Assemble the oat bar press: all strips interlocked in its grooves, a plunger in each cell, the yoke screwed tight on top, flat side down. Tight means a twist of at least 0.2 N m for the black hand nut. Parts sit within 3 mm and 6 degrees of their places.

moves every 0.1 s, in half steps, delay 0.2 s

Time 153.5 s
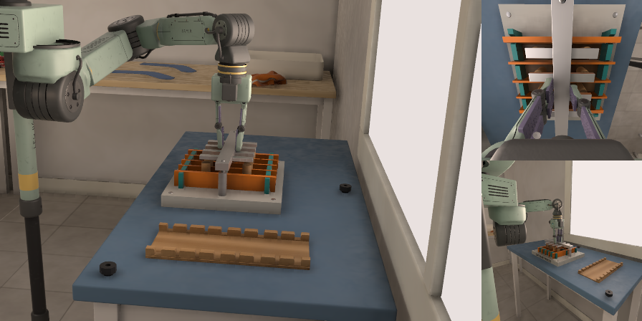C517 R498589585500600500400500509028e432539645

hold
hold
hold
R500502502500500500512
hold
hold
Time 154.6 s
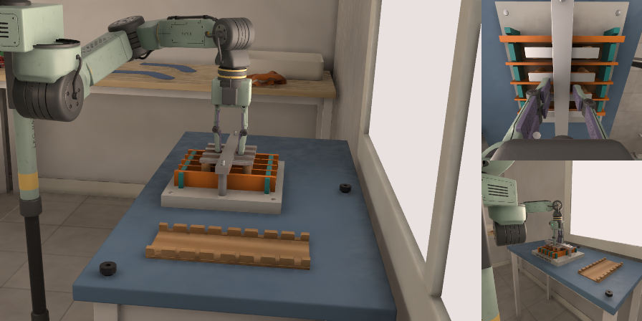C517 R498590585500600500400500509040e432540645

R566474498500466500503e544470474
R588486496500450500500e559472467
R594494497500440500500e563478462
R592500498500436498500e563484460
R588502498500436498500e557488461
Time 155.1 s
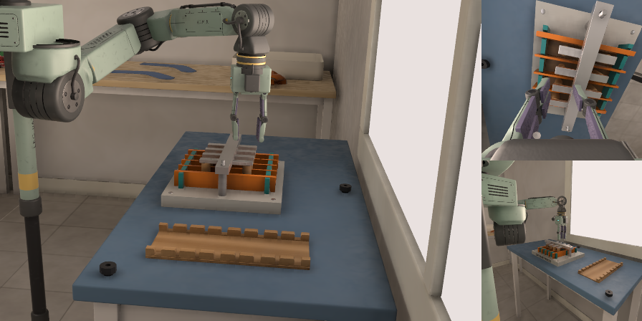C517 R510583584500600500401500485043e440533640

R584504498500436498500e555490461
R584508498502436498500e555494459
R586512498502434498500e558500455
R586516498500436498500e558508453
R592524498500434498500e561514446
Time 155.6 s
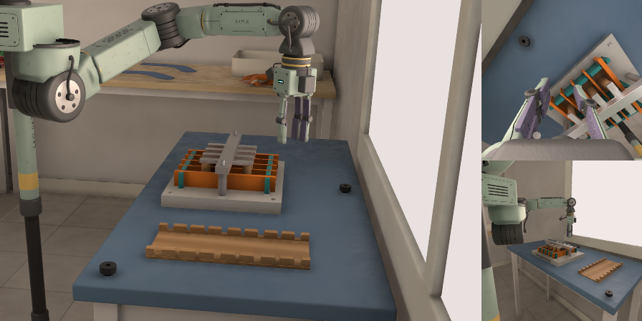C517 R537584584499600500432500427043e460530626

R596536497502436498500e567526440
R588552498502446498500e563534442
R574566499500458498500e554538449
R548562500500474498500
R522552500502488498500
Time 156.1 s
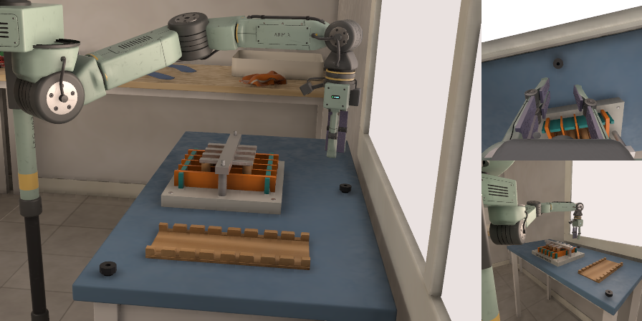C517 R558591583499600500476500403043e474535614

R506530499
R502512500
hold
hold
R498512500
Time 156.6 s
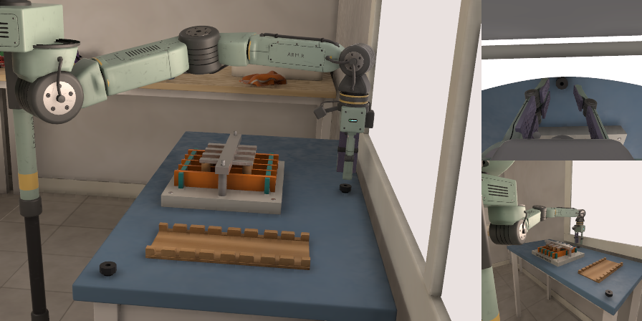C517 R565602583500600500488500401043e479541610

R498524498500502500500
R500534498
R500536500
R500528500
R500516500500500500475
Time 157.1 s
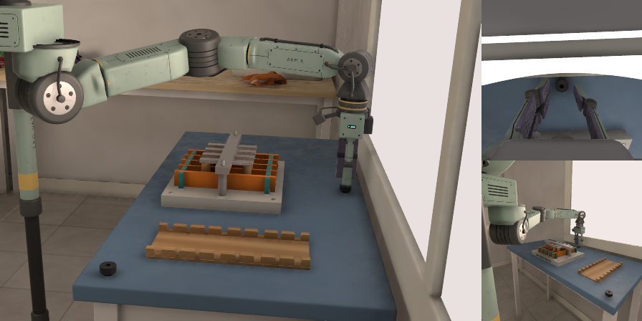C517 R565606583500600500488500401043e479544610

hold
hold
hold
hold
hold
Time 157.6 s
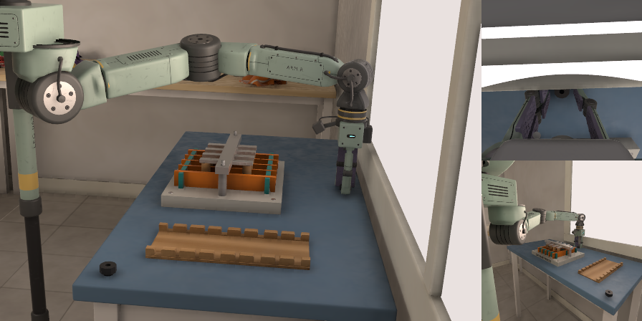C517 R565610583500600500488500401043e479546611

hold
hold
hold
hold
hold
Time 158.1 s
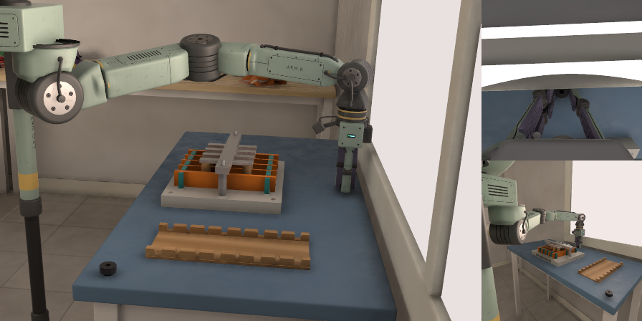C517 R565610583500600500488500401025e479546611

R500500500500500500490
R500496500
R496472502500498500500
R490442505500492500500e490464503
R473418512500478500500e473446516
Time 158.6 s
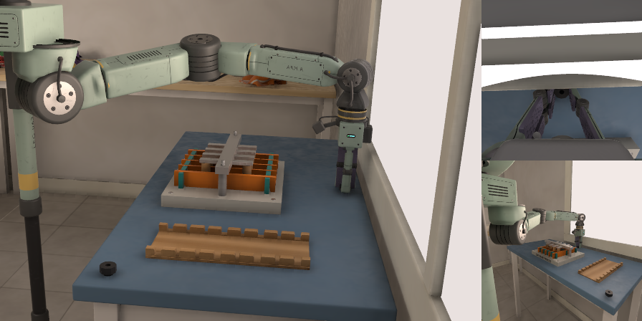C517 R565610583500600500488500401024e479546611

R456406524500464500500e457440532
R443418531498450500500e449444541
R437438532498440502500e442458545
R437458532498436502500e448480547
R440470529500436502500e450488543
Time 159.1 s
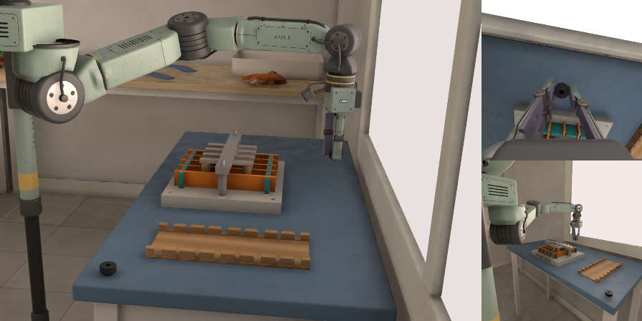C517 R554589588501600500519500402024e467531620

R442478529500434502500e453496540
R444482529500434502500e455500538
R446486529498434502500e453494534
R448490527498436500500e451488531
R448490527500436500500e453502532
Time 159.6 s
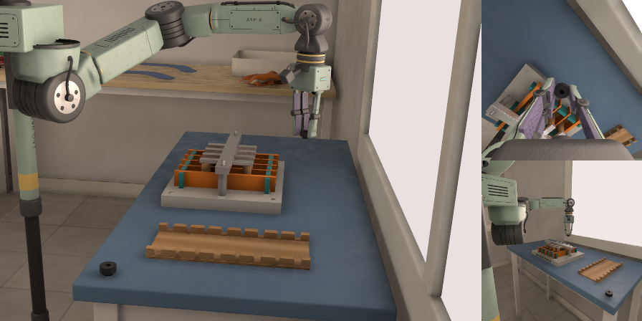C517 R540582595501600500567500426024e456529629

R448492527500434502500e453504530
R448494527498434502500e450490523
R448494525500436502500e450498525
R446496527500436500500e450514529
R446498529500436500500e444502523
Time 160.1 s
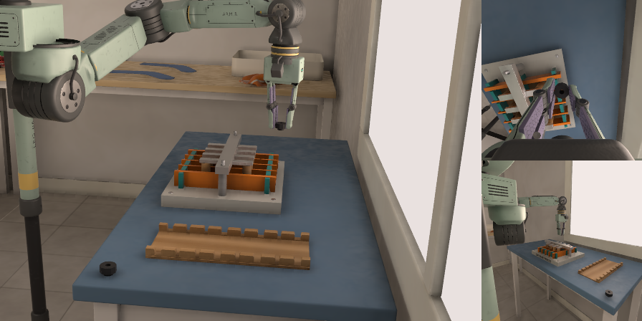C517 R526579603500600500598500479024e442527637

R443500531500436502500e437484516
R438500530500436502500e433478512
R437504532498440500500
R441510531498446500500e433508518
R456520524500462502500e458528520
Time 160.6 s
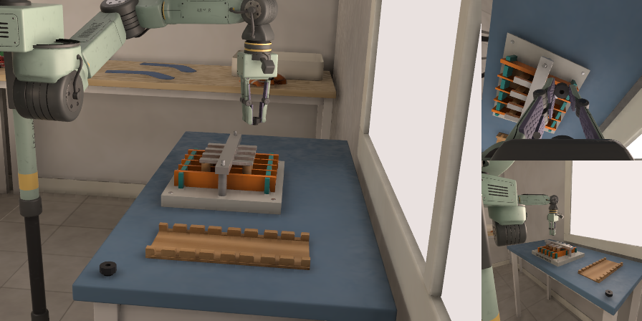C517 R509579611500600500590499543024e422525643

R475528512500480502500e479532516
R490520505e493514507
R498506500500498500500e498502500
hold
R500500500
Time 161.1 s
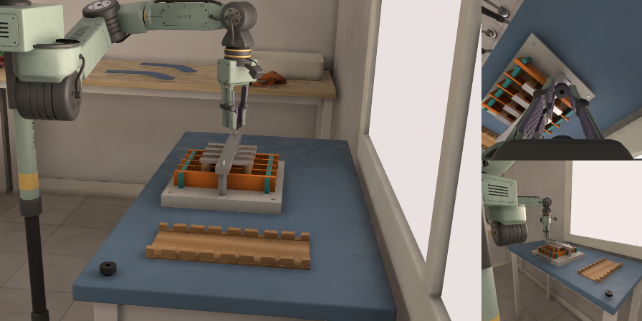C517 R500583616500600500578500563024e415530646

hold
hold
hold
R500500502
hold
hold
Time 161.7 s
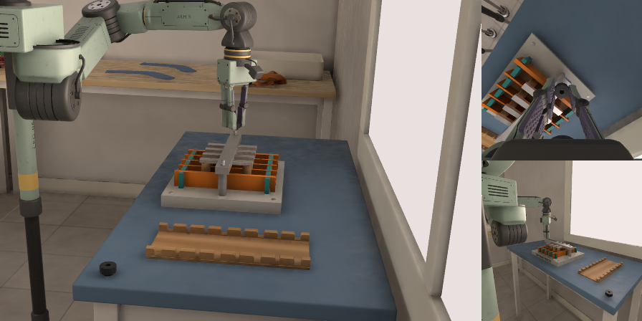C517 R500583615500600500577500563024e415530646

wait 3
R500504498
R500508498
R500512500
R500512500
R500510500
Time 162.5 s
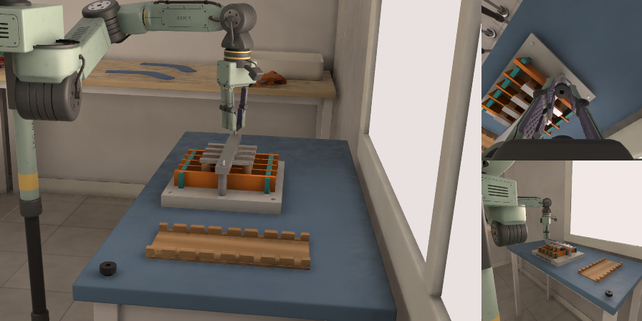C517 R500585616500600500577500563024e415531646

hold
hold
R500502500500548500500
R500502500500596500500e507530509
R500502500500612500500
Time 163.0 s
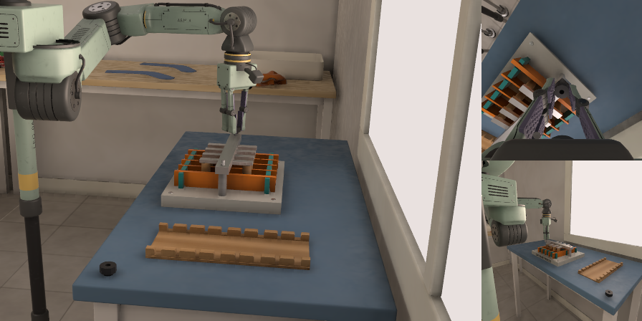C517 R500586616500600500580500560024e415531647

R500502500500616500500e507536509
R500502500500614500500
R498502500500616500500e509530505
R498502500500616500500e498500500
R498502500500614500500e496496500
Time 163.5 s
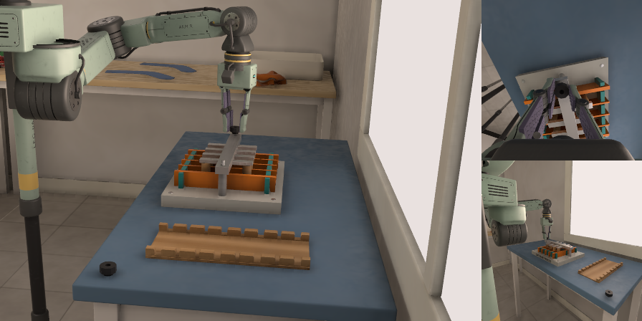C517 R500586616500600500592500461024e418541649

R498502500500616500500e500508502
R498502500500614500500e496498500
R498502500500614500500e498500500
R498502500500614500500e498508502
R498502500500616500500e496498500
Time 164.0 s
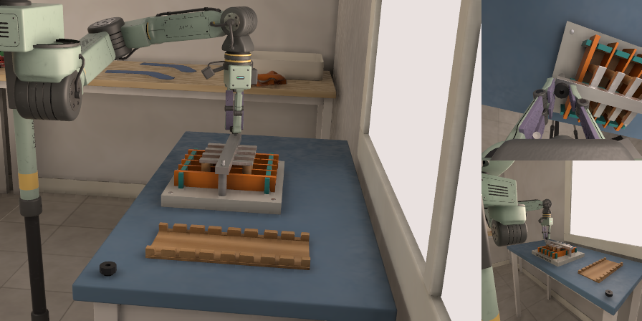C517 R501586616500600500500500400024e418541649

R498502500500614500500e498500500
R498502500500614500500e498500500
R498502500500614500500e496496500
R498502500500614498500e498508502
R498502500500616498500e496502500
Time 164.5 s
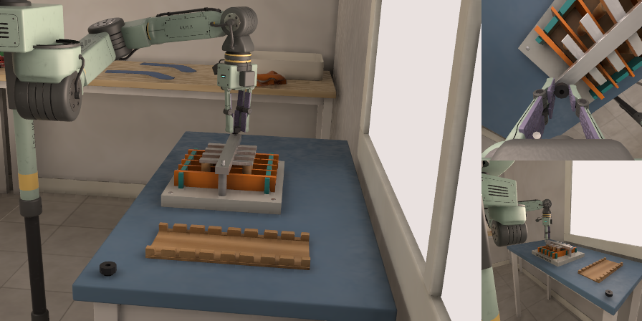C517 R501586615500600500417500444024e418541649

R498502500500616500500e496498500
R498502500500616500500e500508502
R498502502500616500500e496498500
R498502502500614500500e496498500
R498502500500612498500e500512502
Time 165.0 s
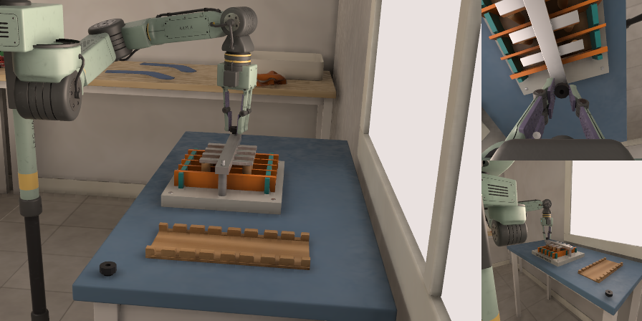C517 R500586615500600500411500547024e418542649

R500502500500614498500e496498500
R500502500500616500500e498496500
R500502500500606500500e502510502
R500502500500566500500
R500502500500524500500
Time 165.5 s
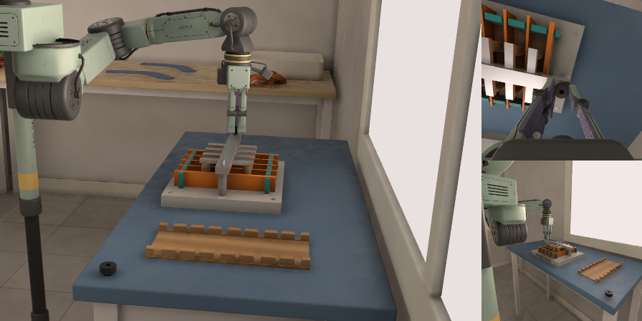C517 R500586616500600500497500600024e418541649

hold
hold
R500502500500498500510
R500502500500498500509
hold
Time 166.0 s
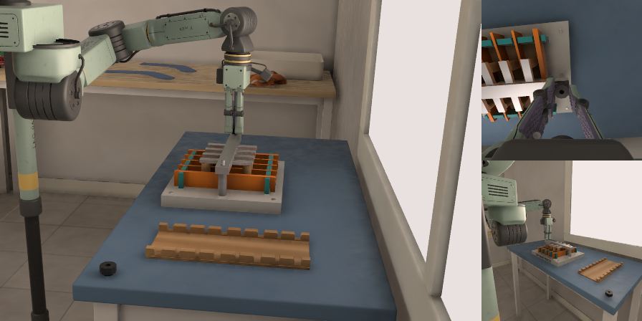C517 R500586616500600500517500598024e418543649

hold
R500500500500492500500
R500500500500452500500e496488498
R500500500500408500500e493472495
R500498500500388500500
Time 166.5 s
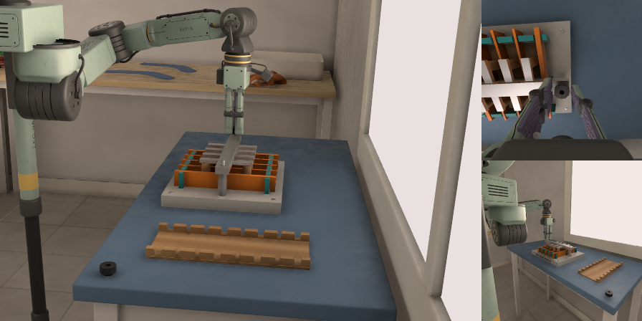C517 R500587615500600500510500600033e418543649

R500500502500382500500e489466493
R500500500500382500500
R500500500500384500500e493460489
R500500500500382500500
R500498500500382500500e496488496
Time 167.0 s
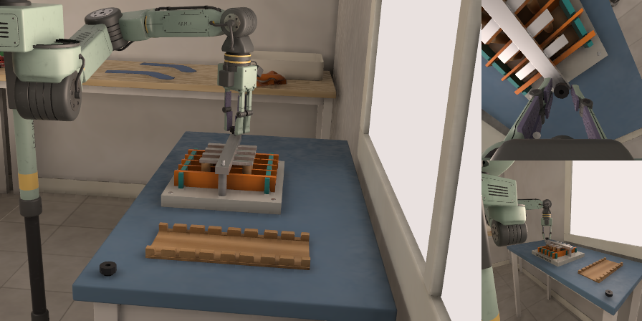C517 R500587616500600500419500559033e416535648

R500500500500382500500
R500500500500384500500e498498500
R500500500500384500500
R500500500500384500500e494496501
R500500500500382500500e498506502
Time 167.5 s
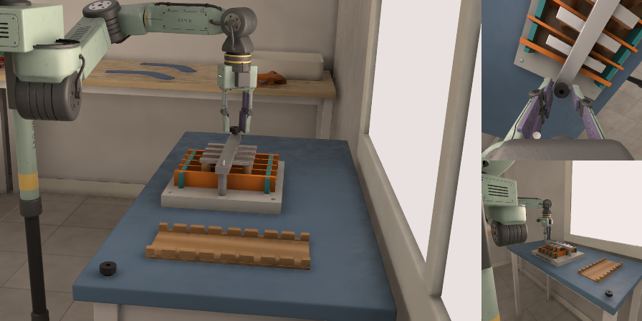C517 R500587616500600500416500445033e415530646

R500500500500382500500e498506502
R500500500500384500500e500506502
R500500500500382500500
R500500500500384500500e500502502
R500500500500384500500
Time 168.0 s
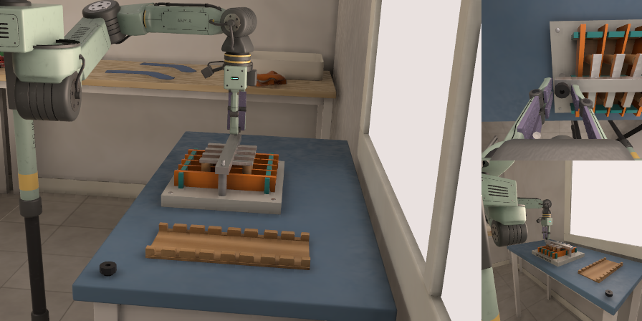C517 R500587616500600500501500400033e415531646

R500500500500384500500e500500500
R500500500500382500500
R500500500500384500500e500506502
R500500500500382500500e498504502
R500500500498384500500e498504502
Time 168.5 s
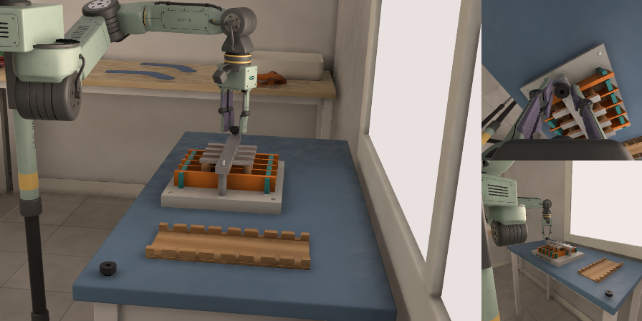C517 R500587616500600500589500454033e415530646

R500500500500382500500e498504502
R500500500500382500500
R500500500500392500484e493468489
R500500500500432500500
hold
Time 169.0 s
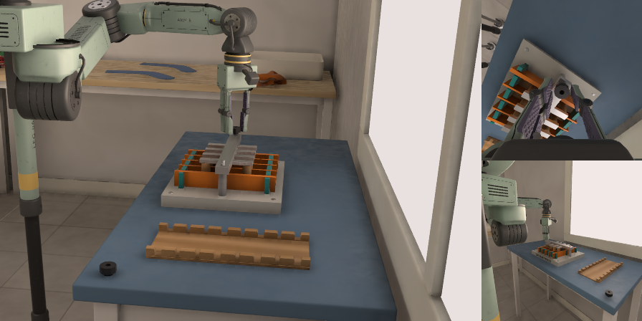C517 R500587616500600500582500558033e415530646

R500500500500496500500
hold
hold
R500500500500502500490
hold
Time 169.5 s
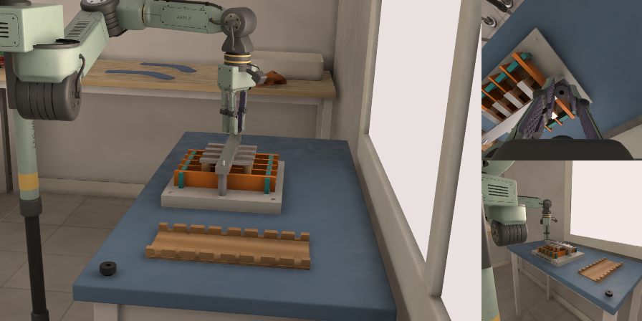C517 R500587616500600500568500573025e415526645

R500500500500508500500
R500500500500548500500
R500500498500592500500
R500500498500612500500e505538514
R498500500500618500500
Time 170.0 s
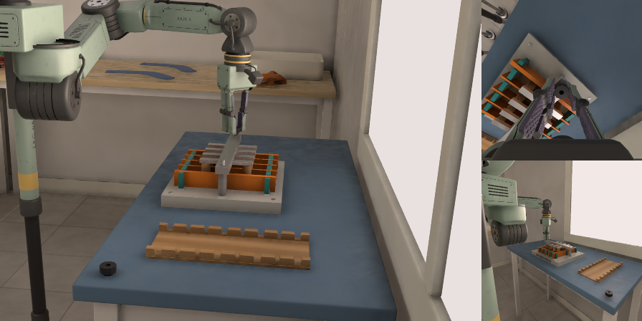C517 R500587616500600500584500554025e415528645

R498500500500616500500e507536509
R498500500500618500500
R498500500500618500500e509534507
R498500500500618500500
R498500500500616500500e502502500
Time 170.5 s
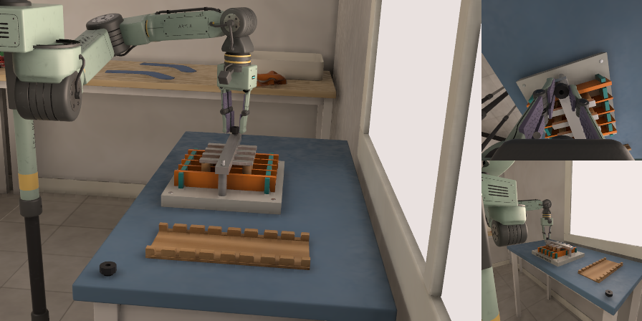C517 R501587616500600500581500441024e418541649

R498500500500616500500e496490498
R498500500500618500500
R498500500500616500500e498498500
R498500502500616500500e496490498
R498500502502620500500e500508502
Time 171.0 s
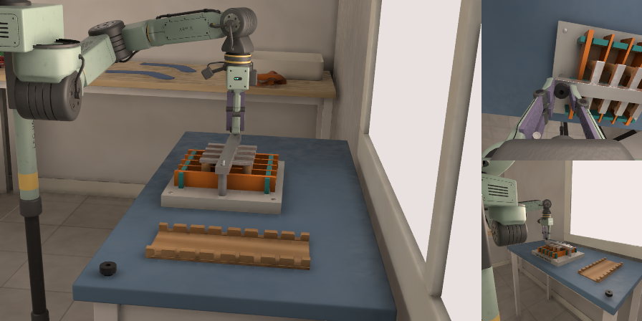C517 R501587615500600499496500400024e418543649

R498500502502616500500e498498500
R498500502500618500500e500492498
R500500502502616500500e498498500
R500500502502616500500e500492498
R500500502500618500500e500500500
